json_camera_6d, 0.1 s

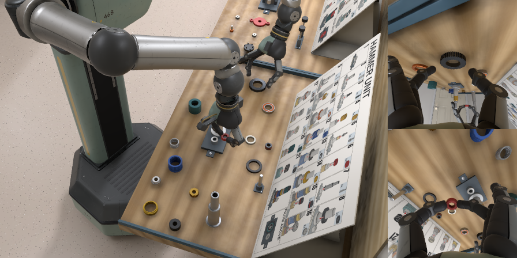R 88 26 1317, 1 62 78, -67 -58 47, 17, tips 0 -19 129, 23 80 144, 0 15 130, -23 83 143. L 224 -176 1559, -35 85 40, 74 51 -43, 65, tips 0 42 145, 23 -101 130, 0 -41 147, -23 -101 130. Camera 1945, 0 -62 -78
{"right": {"position": [0.088, 0.026, 1.317], "rotation": [-0.745, 0.524, -0.412, -0.667, -0.581, 0.467], "gripper": 0.017, "thumb": [0.000, -0.019, 0.129], "index": [0.023, 0.080, 0.144], "middle": [0.000, 0.015, 0.130], "ring": [-0.023, 0.083, 0.143]}, "left": {"position": [0.224, -0.176, 1.559], "rotation": [0.566, -0.147, 0.811, 0.744, 0.513, -0.427], "gripper": 0.065, "thumb": [0.000, 0.042, 0.145], "index": [0.023, -0.101, 0.130], "middle": [0.000, -0.041, 0.147], "ring": [-0.023, -0.101, 0.130]}}

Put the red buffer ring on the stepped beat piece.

{"right": {"position": [0.082, -0.024, 1.329], "rotation": [-0.638, 0.607, -0.473, -0.770, -0.501, 0.395], "gripper": 0.002, "thumb": [0.000, -0.015, 0.127], "index": [0.023, 0.079, 0.145], "middle": [0.000, 0.010, 0.129], "ring": [-0.023, 0.083, 0.143]}, "left": {"position": [0.224, -0.176, 1.559], "rotation": [0.567, -0.148, 0.811, 0.745, 0.512, -0.427], "gripper": 0.066, "thumb": [0.000, 0.042, 0.145], "index": [0.023, -0.103, 0.129], "middle": [0.000, -0.041, 0.147], "ring": [-0.023, -0.103, 0.129]}}
